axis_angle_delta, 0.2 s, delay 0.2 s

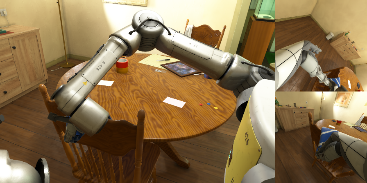R 634 15 196, 41 12 -90, 41 -91 7, 0, tips 17 41 135, 26 51 135, 6 50 135, -11 47 60. L 570 311 465, 37 -86 -35, -75 -49 43, 104, tips 9 10 133, 25 -112 135, 7 -113 135, -11 -113 131. Camera 240 431 680, 30 -82 -49, -93 -37 4

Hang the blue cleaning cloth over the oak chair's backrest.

right position: 0.0 -0.5 -1.0; rotation: -0.23 -0.37 -0.90 0.3; thumb: 0.3 2.2 -0.8; index: -0.3 -0.9 -0.4; middle: -0.1 -0.9 -0.5; ring: 0.0 0.0 -0.1
